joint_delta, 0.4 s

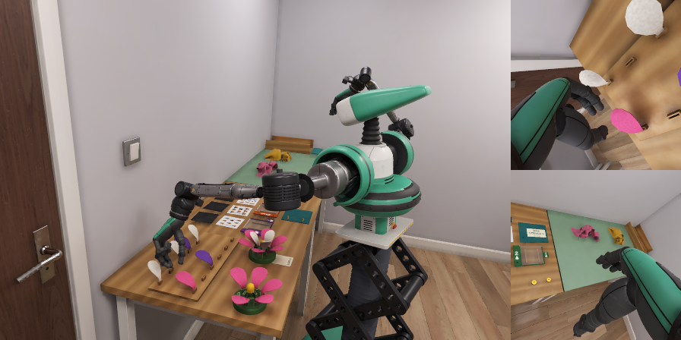R joints 136 80 -71 115 -89 115 -133, 352 -358 481, 1 0 -100, 96 -29 1, 96, tips 15 -12 123, 21 106 124, 4 106 125, -13 107 122, -28 104 102. L joints 37 97 -45 92 69 -74 24, 349 632 105, -55 16 -82, -76 -50 41, 24, tips 15 -27 124, 24 -67 126, 7 -66 125, -10 -40 66, -21 -39 59. Torso joints 251. Base. Camera -408 1171 695, 61 -73 -30, -76 -65 5

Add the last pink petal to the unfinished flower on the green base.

R500498499499499500501500 L489455500460481489483499t500500501r500500499l500500500 B500500500
